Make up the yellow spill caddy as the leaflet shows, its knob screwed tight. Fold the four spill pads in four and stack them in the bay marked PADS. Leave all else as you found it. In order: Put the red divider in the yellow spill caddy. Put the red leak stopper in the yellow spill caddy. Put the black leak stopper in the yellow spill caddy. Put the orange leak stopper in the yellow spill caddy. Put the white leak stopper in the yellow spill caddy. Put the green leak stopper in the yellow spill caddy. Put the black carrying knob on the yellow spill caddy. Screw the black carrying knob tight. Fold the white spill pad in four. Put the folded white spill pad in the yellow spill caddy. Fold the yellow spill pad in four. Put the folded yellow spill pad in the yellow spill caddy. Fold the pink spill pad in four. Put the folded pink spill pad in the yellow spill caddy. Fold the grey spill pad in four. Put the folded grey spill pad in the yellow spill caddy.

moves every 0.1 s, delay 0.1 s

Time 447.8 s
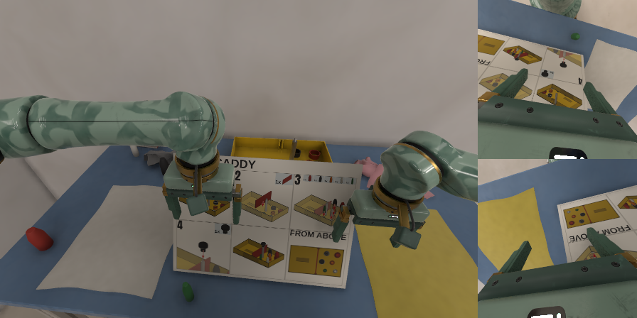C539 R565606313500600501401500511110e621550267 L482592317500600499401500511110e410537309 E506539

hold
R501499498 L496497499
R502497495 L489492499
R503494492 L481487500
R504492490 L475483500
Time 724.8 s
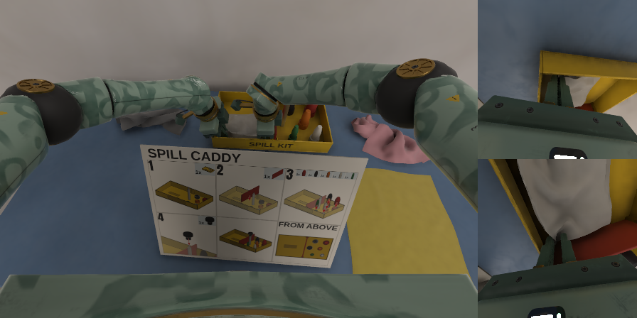C558 R521640366512598519508480598015e559552310 L489640366532593516507481598011e426558309 E500557

hold
hold
hold
hold
R499491498 L499491499
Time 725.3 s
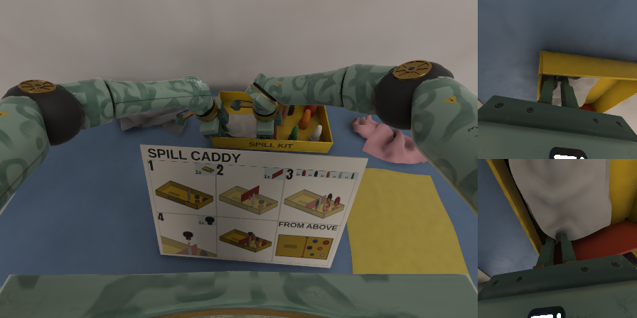C558 R520640366512598519508480598015e559552310 L489640366532593516507481598015e426558309 E500557

R498482497 L497482498e491485503
R498477496 L496477497e489481503
R498475496 L496475496499501500500e489482502
R498473496499500500500 L495472497
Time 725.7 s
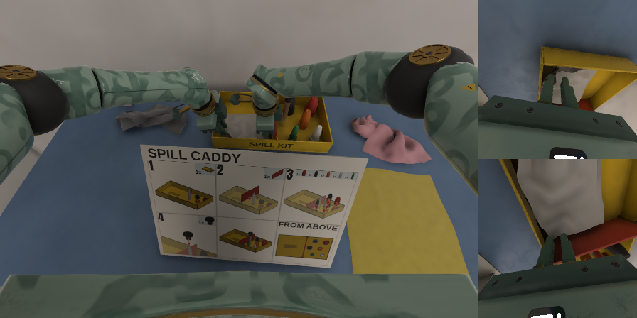C558 R520633365512597519508480598015e561547311 L488633365532593516507481598015e423553310 E500557

R498471495 L495471497500500501500
R498470495 L493469496500499502500
R499468495500500501500 L492468495500500503500
R499467496500499501500 L492467496500500504500
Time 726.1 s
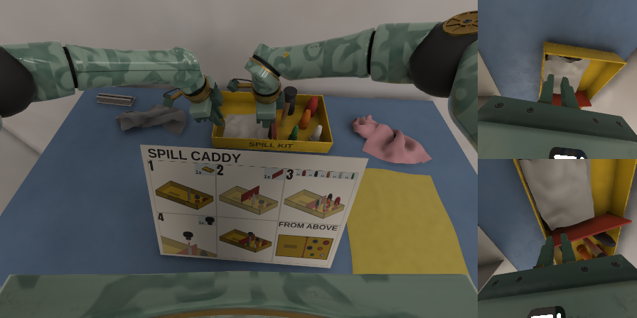C558 R519620363511598518508481598015e564538312 L485619364530594516507481598015e417544310 E500557

R500467496500499501500 L492467496500499504500e493473499
R501467495 L492467496500499505500
R502467495499500502500 L491466495500499505500
R502467495499499502500 L491466495500499505500
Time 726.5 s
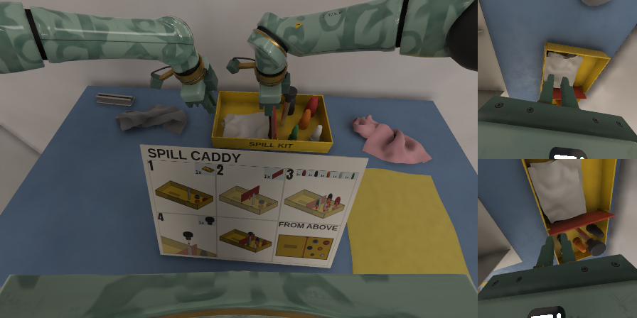C558 R519605361509598519507480598015e568529311 L481605362524596517508480598015e414533309 E500557

R503468495500499502500 L492468495499498505500
R503469495500499502500 L493469495499498505500
R504470496499498502500 L493470495499498505500
R504472496499498502500 L493472495499498505500e502478496
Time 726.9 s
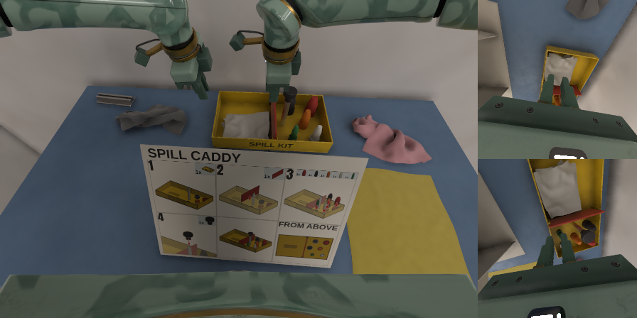C558 R520592359506598519506481598015e574520309 L477591360516597517507481598015e412523308 E500557

R505474496499498503500 L493474495499498505500e502478495
R505477496499498503500 L494477495499498504500e503481496
R504481497499499502500 L495480496499498504500
R502489498 L497489497
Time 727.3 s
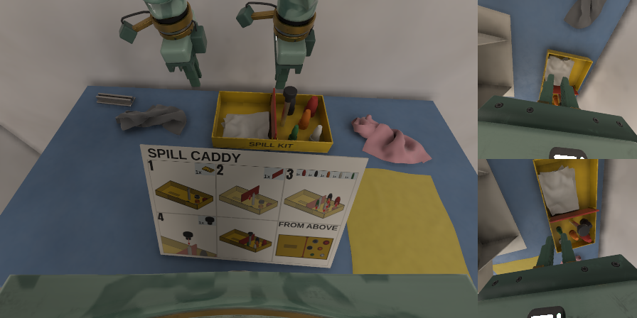C558 R522581358501598518504482598015e579514306 L474580358509598517504483598015e412514306 E500557

hold
L499499500
hold
hold
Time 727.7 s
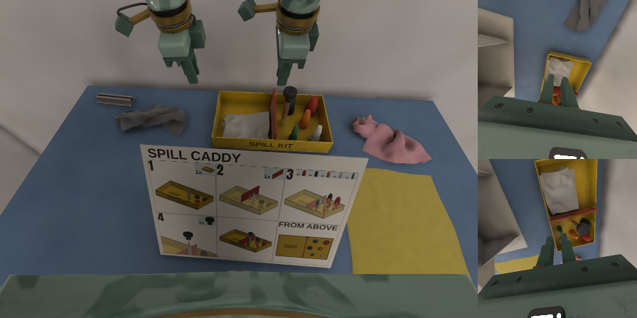C558 R522579357501599517504483598015e580513305 L474579357507598516504483599015e413511305 E500557

hold
L500500499
hold
L500500499
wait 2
R500499500
B499497500
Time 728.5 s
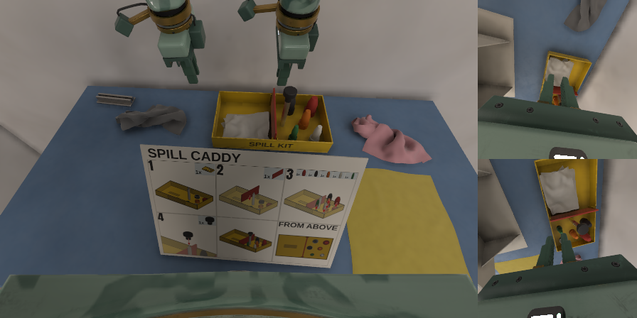C558 R522579357501599517504483598015e579513305 L474579357507598516504483599015e412511305 E500557

B498493499
B497489498
B496484497
B494479497
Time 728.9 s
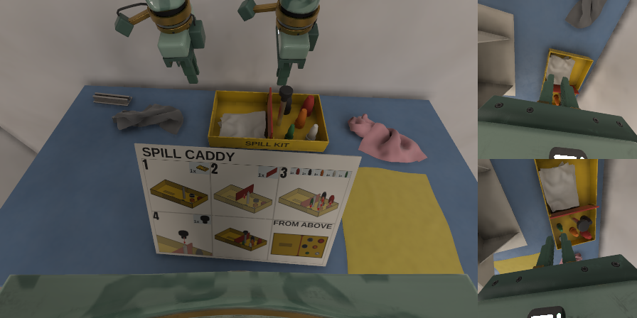C558 R522579357501599517504483598015e579513306 L474579357508598516504483599015e412512305 E500557

B493474496
B492470495
L502499499 B490466495
B489462495
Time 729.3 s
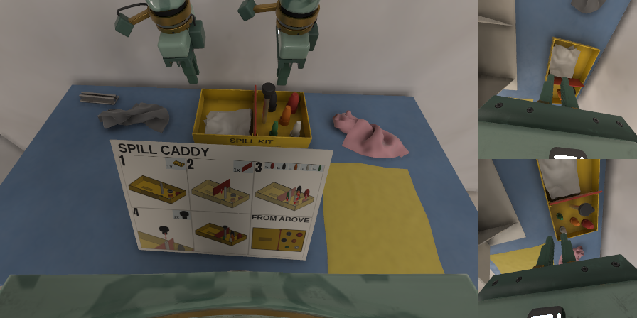C558 R522579357501599517504483598015e577513306 L474579357508598516504483599015e411512305 E500557

B489459494
B488456493
B487453493
B486451493
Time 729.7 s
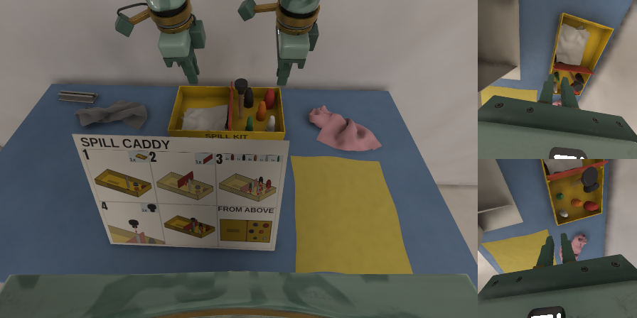C558 R522579357501599517504483598015e580513305 L474579357508598516504483599015e413511305 E500557

B486449492
B486449492
B485448492
B485447492
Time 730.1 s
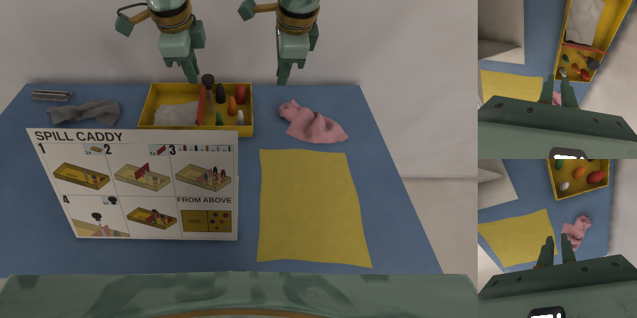C558 R522579357501599517504483598015e576513306 L474579357507598516504483599015e409511306 E500557

B485447492
B485447492
B486448492
B486451493
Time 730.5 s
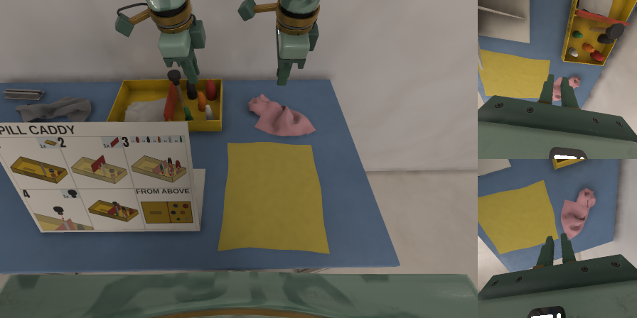C558 R522579358501599517504483598015e576513306 L474579357507598516504483599015e409511306 E500557

B486452493
B487454493
B489458493
B489461494
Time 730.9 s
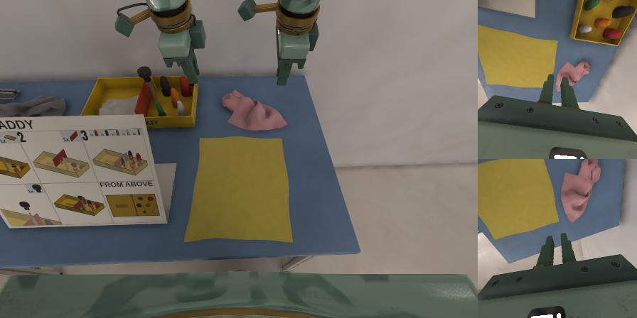C558 R522579358501599517504483598015e576513306 L474579357507598516504483598015e410511306 E500557

B490464495
B491468495
B492472495
B494476496
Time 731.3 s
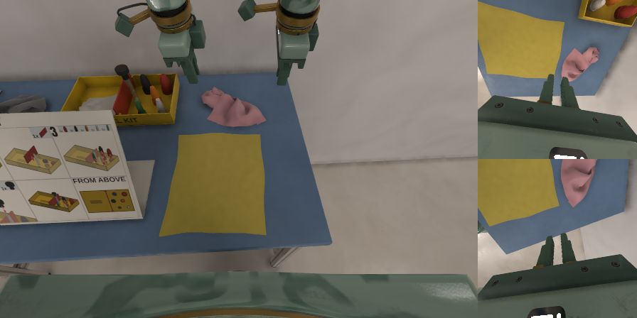C558 R522579358501599517504483598015e577513306 L474579357507598516504483599015e411511306 E500557

B495480497
B496485498
B497491499
B499496500
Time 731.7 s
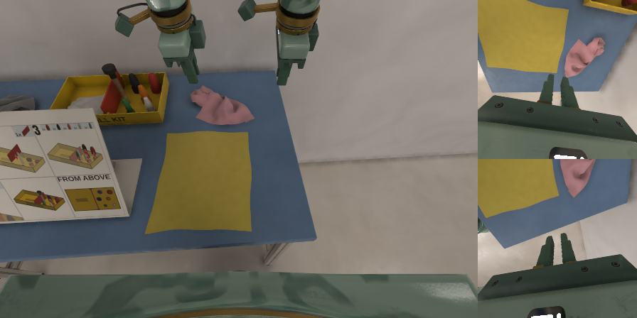C558 R522579357501599517504483598015e578513305 L473579357507598516504483599015e412511305 E500557

hold
hold
hold
hold
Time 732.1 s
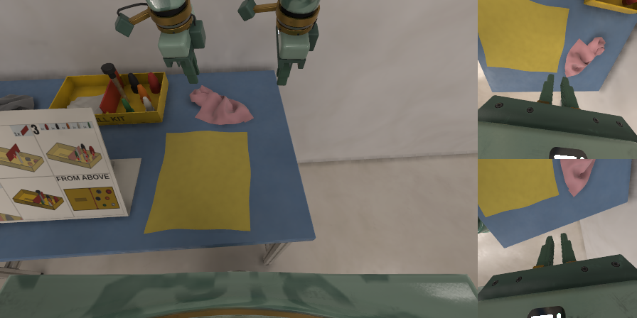C558 R522579357501599517504483598015e580513305 L474579357507598516504483599015e413511305 E500557

hold
hold
R494506495499500501525 L494506494499499502525
R488513489498499501500 L489513488498499503500
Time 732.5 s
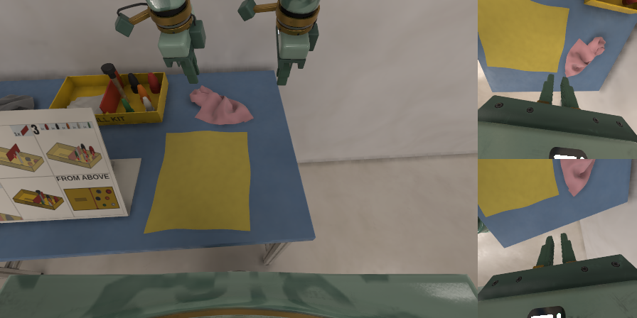C558 R522579357501599517504483598015e579513305 L473579357507598516504483599015e413511305 E500557

R485517486497498501500 L486517485497499504500
R483519486496499502500 L485519484496498505500
R483522485496499502500 L484522483496498505500
R483524485497499502500 L485524483497498505500
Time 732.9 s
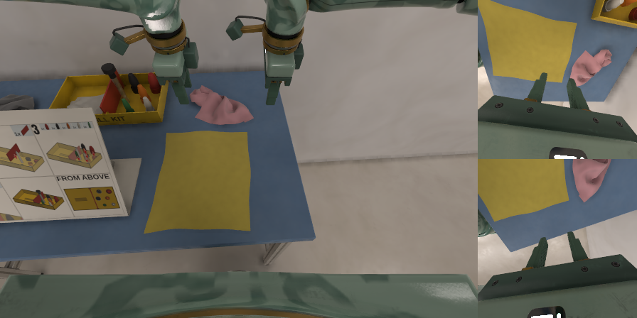C558 R515587352498599512503488599040e577517307 L467587351500599512502488599040e410513305 E500557

R483526485497498502500 L484526483497498505500
R483528485497498501500 L484528483496499505500
R484529486497499501500 L486530484496499505500
R485530487497499501500 L487531486497499504500
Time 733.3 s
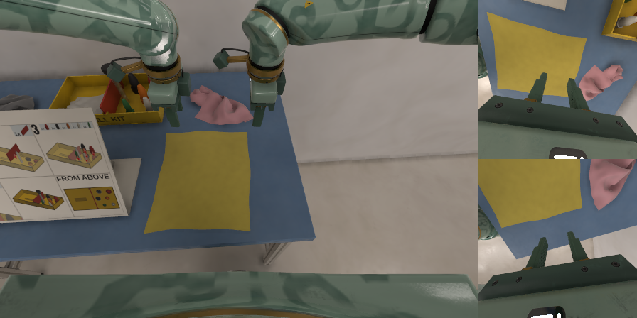C558 R508600346496600507500493600040e573524310 L460599344492599507501493600040e407516305 E500557

R487531489497499501500 L488531487498499504500e500512503
R487532490498499502500 L489532487498499504500
R488532490498499502500 L491532488498499503500
R489533490 L491533489498499503500
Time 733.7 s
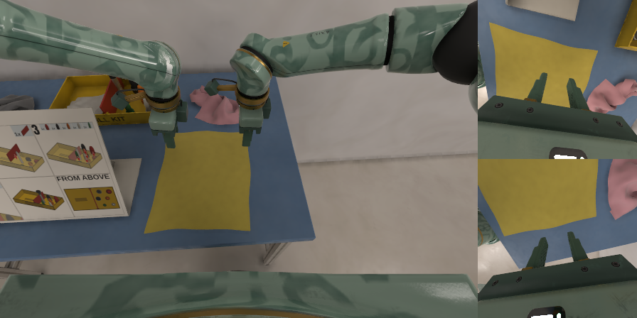C558 R502614341494600503499497600040e568533311 L455614338486599503500497600040e407522306 E500557

R490533492499499501500 L491533491498499503500e498526502
R490532493499499501500 L492532492499499502500e497528501
R492530494 L493530493499499502500
R493527495499499500500 L495528493
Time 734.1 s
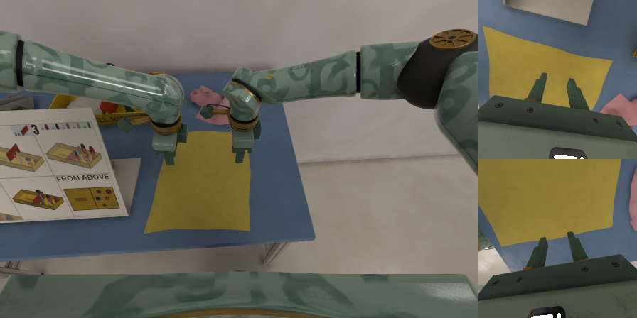C558 R498627338493600501498499600040e563543311 L451626335483599500498499600040e407533307 E500557

R495525496 L497526494500500501500
R496522496 L497522496500499501500e500518499
R498513498 L498512498e500513499
hold
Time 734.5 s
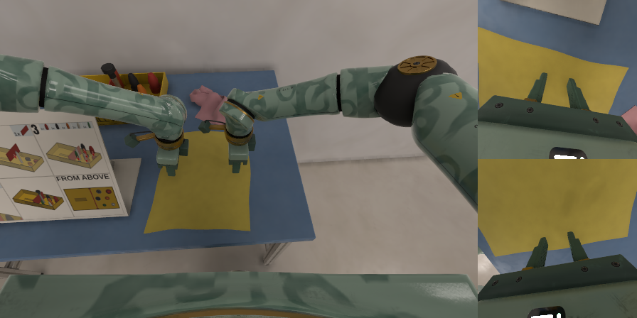C558 R495639336494600499497501600040e558551310 L450638333481598499497500600040e408541307 E500557

hold
R501500499
L500501500
R500506499 L500506500
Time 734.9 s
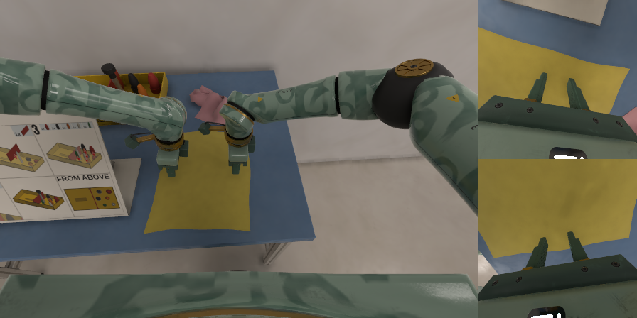C558 R495639336493600500497500600040e558552310 L449639333481598499497500600040e407542307 E500557

R500512498 L500511500
R500515497 L500514500
R500514497 L500514499
R500508498 L500508500
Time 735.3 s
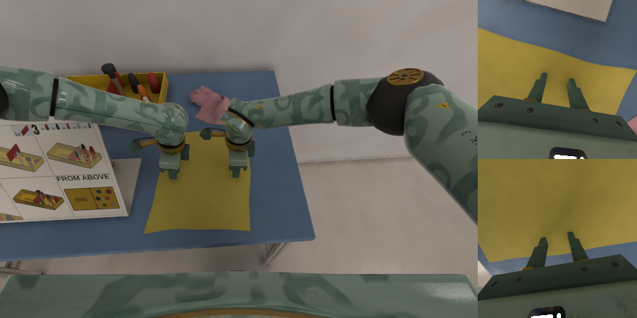C558 R495645336493600500497500600040e557555309 L449644333481598499497500600040e408545307 E500557

hold
hold
L501499499
hold
R500501500 L500500499
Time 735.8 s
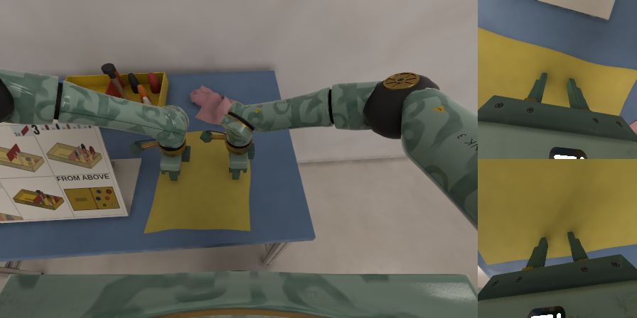C558 R495646335493600500497500600040e557556309 L450645333481598499497500600040e409547307 E500557

R500502500 L499502499
R500502499
R500502499 L500502500
R500502499 L500502500
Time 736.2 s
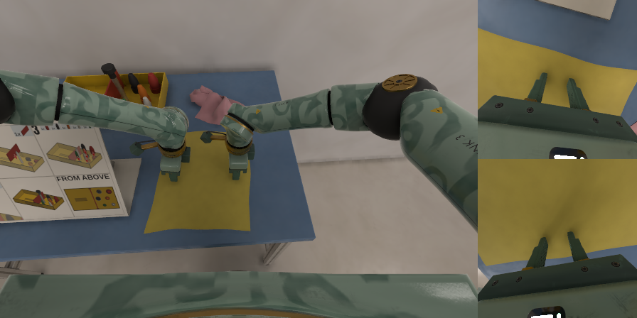C558 R495647335493600500497500600040e557557309 L449646333481598499497500600040e409547307 E500557

R500502500 L500502500
L499502500
L499503500
R500502500
hold
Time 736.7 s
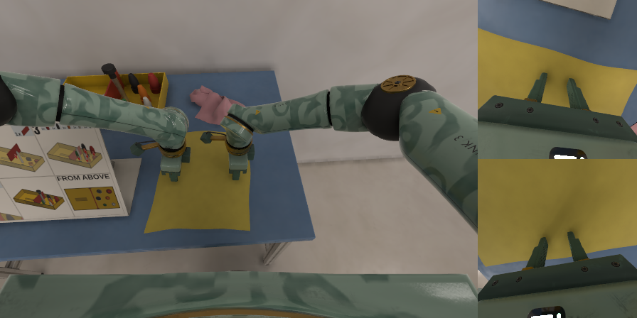C558 R495647336493600500497500600040e556557309 L449647334481598499497500600040e409548307 E500557

hold
R500502500500500500490 L499502499500500500490
R500502500500500500490 L499502499500500500490
R500502499499500500490 L499502500500500501490
L499502500500500501490
L499502500500500500490
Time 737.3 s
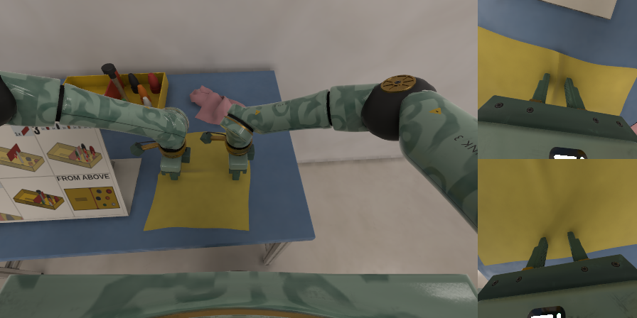C558 R495647336493600500497500600030e556557309 L449647334481598500497500600020e409548307 E500557

R500502500500500501490 L499502500500500500490
R500502500500500500490 L499502500500500500490
R500502499499500500490 L499503499500500500495
R500502499499500500490 L499502499500500500495
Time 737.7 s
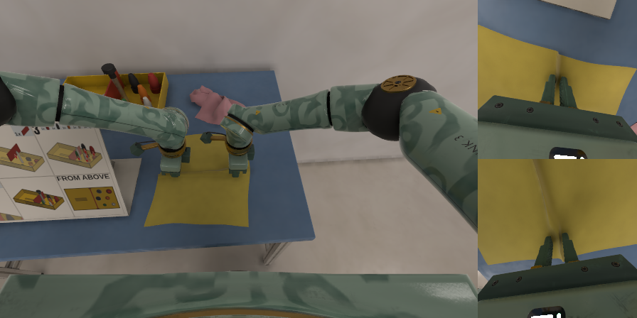C558 R495647336493600500497500600020e556557309 L449647334481598500497500600003e409548307 E500557

R501503500500500500495
R501502500500500500495
hold
hold
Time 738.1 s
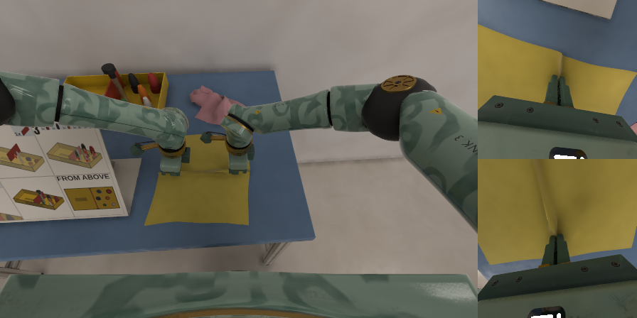C558 R495647336493600500497500600003e556557309 L449647333482598500497500600003e409548307 E500557

R500503499
hold
R501502499
L499503500
hold
L499502499
hold
R500503499
hold
hold
R501502499
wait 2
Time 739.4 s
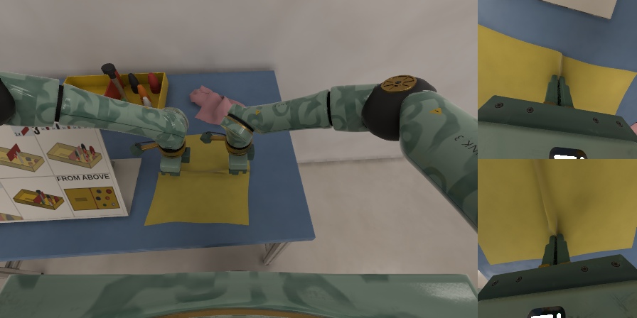C558 R495647336493600500497500600003e556557309 L449647333482598500497500600003e409548307 E500557

hold
R501503500
hold
L499503500
hold
R501502500
L499502500
hold
R501503500
hold
hold
R501502500
L499503500
hold
R501503500 L499502499
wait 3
R501502500
L499503500
hold
L499502500
R501503500
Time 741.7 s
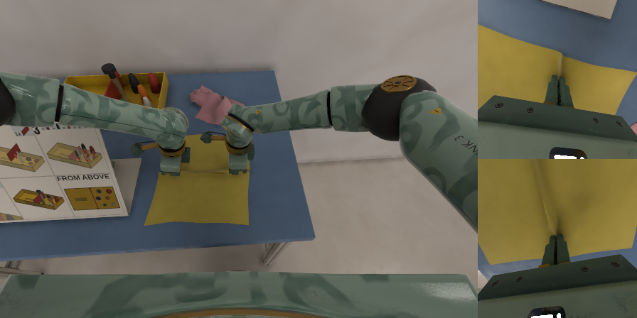C558 R495647336493600500497500600003e556557309 L449647333482598500497500600003e409548307 E500557

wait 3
R501502500
L499503500
hold
R501503500 L499502500
hold
hold
R501496500 L500495500
R501488500 L500487500
R500481500 L500481500
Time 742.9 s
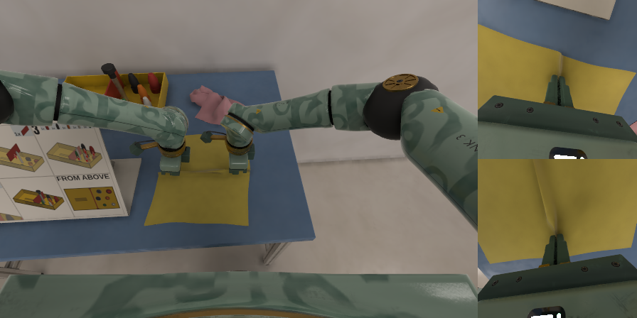C558 R495646335493600500497500600002e557557309 L449645333481598500497500600003e409547307 E500557

R501479499 L500479499
R501477499 L500478500
R501476499 L501477500499501501500
R501475500 L501475500
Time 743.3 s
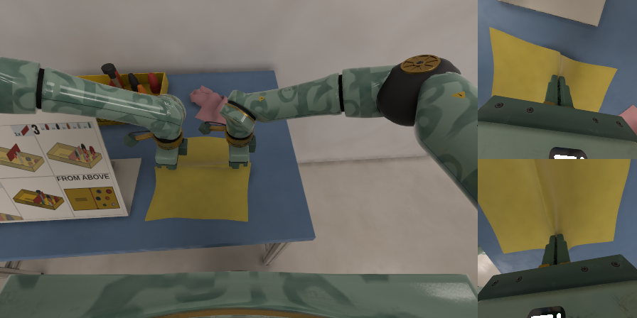C558 R495636335493600500497500600002e559551310 L449636333481598500497500600003e406542307 E500557

R501474500500501500500 L501474500
R502473500 L502472500500500500500
R503471501 L503471501500500499500
R505470503499500499500 L505470503
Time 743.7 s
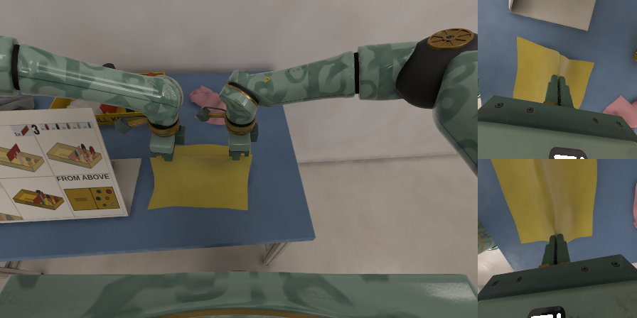C558 R496625335493600500498499600002e562543311 L450624333481598500498500600003e405534306 E500557

R506470504 L506470504500500499500
R507473505500500499500 L507473505500501498500
R508476506500500498500 L508476506
R510480509 L510479509499500498500
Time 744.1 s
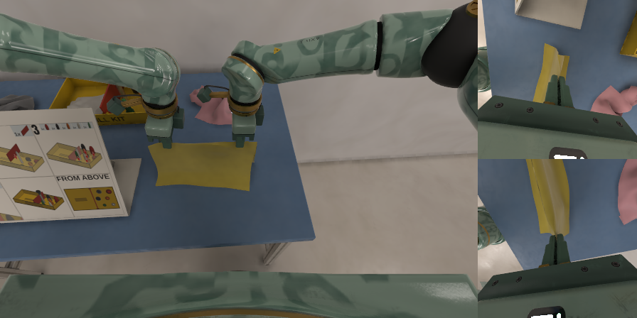C558 R499612338494600500498500600002e565535312 L453612335484599500499500600003e404527305 E500557

R512483513 L512483512499499497500
R515485517500500499500 L515486517500499496500
R517488521 L516488519501499496500
R516492522500499499500 L514491519500499496500
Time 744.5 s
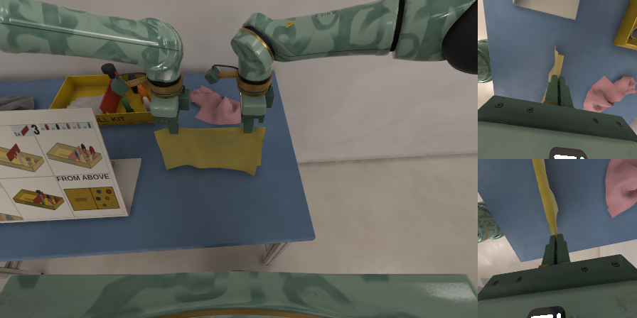C558 R504605344496600500498500600002e568530311 L459605341488599499498501600003e407524306 E500557

R513495521 L513495519500499496500
R510498520501499498500 L511499518501499496500
R509501519502498497500 L508502517502499496500
R507504518503498498500 L506504515503499496500
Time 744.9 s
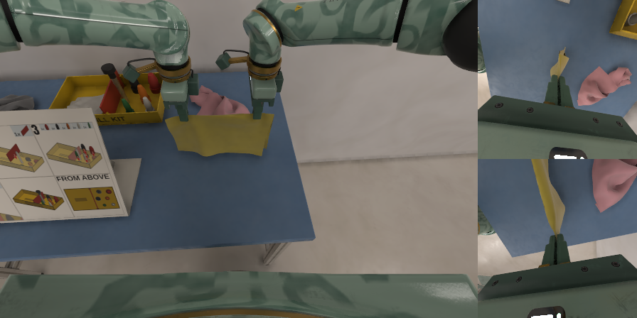C558 R510603353498600500496500600002e568529311 L464603350494600499496501600003e412525308 E500557

R506505516503499498500 L506505513504498496500
R504503510 L503503508503499497500
hold
hold
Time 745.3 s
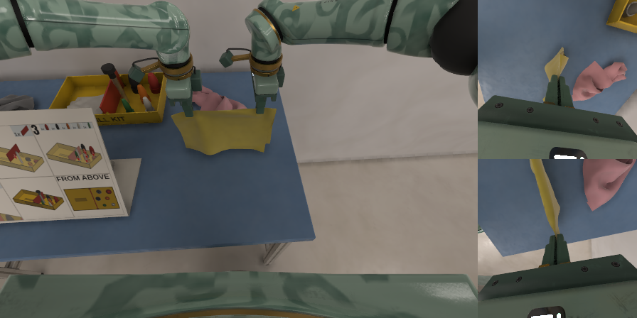C558 R512605359500600503495497600002e565530311 L466604354499600503495497600003e413529309 E500557

hold
hold
hold
hold
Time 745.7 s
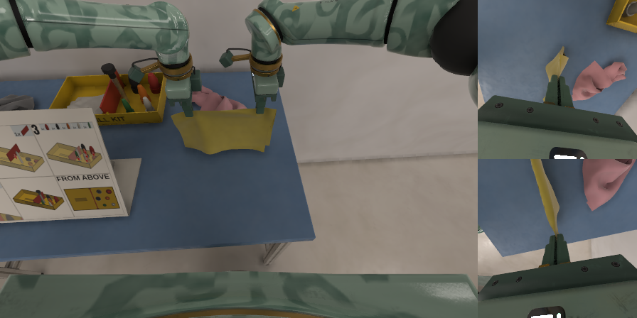C558 R512605359500600503495497600002e565530311 L466604354499600503495497600003e412529309 E500557

hold
hold
hold
hold
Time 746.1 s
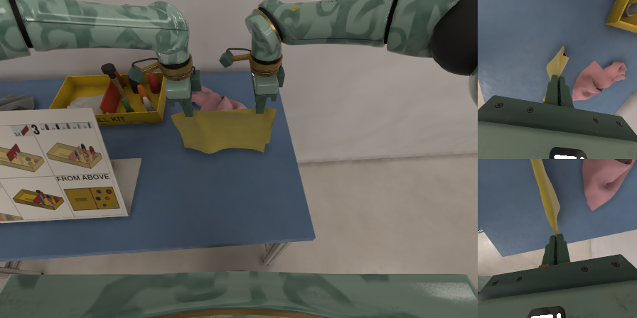C558 R512605359500600503495497600002e565530311 L466604354499600503495497600003e412529309 E500557

hold
hold
hold
hold
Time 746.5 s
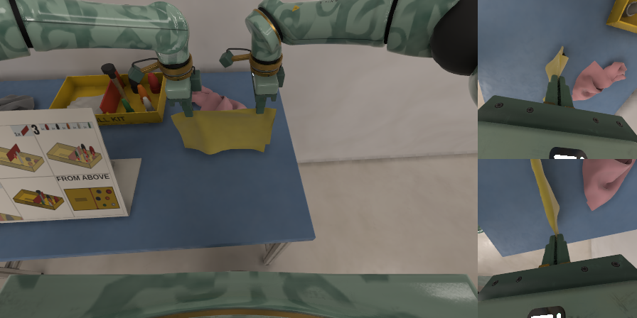C558 R512605359500600503495497600002e565530311 L466604354499600503495497600003e412529309 E500557

hold
hold
hold
hold
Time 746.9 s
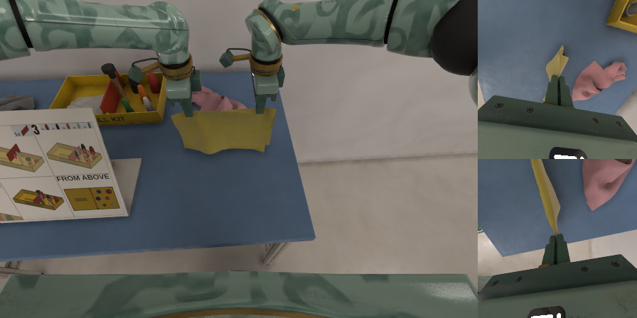C558 R512605359500600503495497600002e565530311 L466604354499600503495497600003e412529309 E500557

R500505496501500500500 L501505496e502499501
R501512493 L501512493501500500500
R501515491502500500500 L501515491502500500500
R500515491 L501516490502500500500
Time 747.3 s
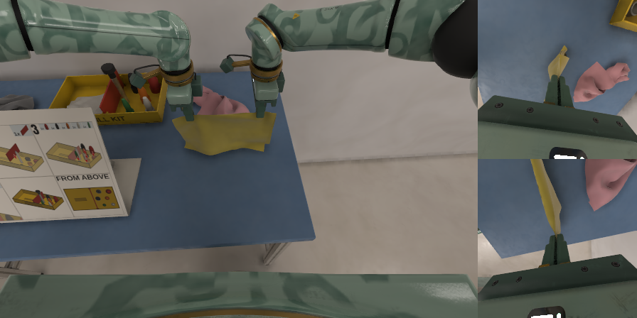C558 R512607357500600504495496600002e566531311 L467607353499600504495496600003e412529309 E500557

R501517489502500500500 L501517489502500500500
R501518487502500500500 L501517488502500500500
R501518486502499500500 L502517486502500500500
R501517485502499500500 L502518484502500500500
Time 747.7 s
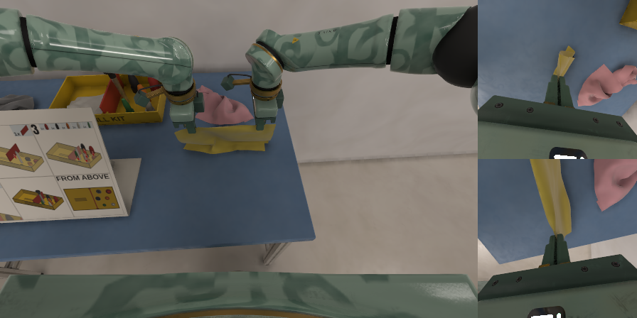C558 R513616352500600507495493600002e569534311 L467615348499600507495493600003e411532308 E500557

R501518483502500500500 L501518483502500500500
R501519481502500500500 L501518482502500500500
R502518480502500500500 L502518480502500500500
R502517480502500500500 L502518480502500500500
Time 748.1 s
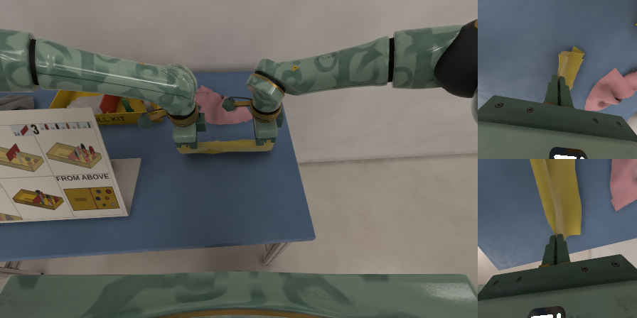C558 R513624345500599511494489599002e572538311 L467624340499599510495490599003e409535308 E500557

R501517480503500501500 L502518479502500500500
R501517479 L502517479503500500500e501506500
R501515479502500500500 L502515479
R502515479502500500500 L502514479502500500500
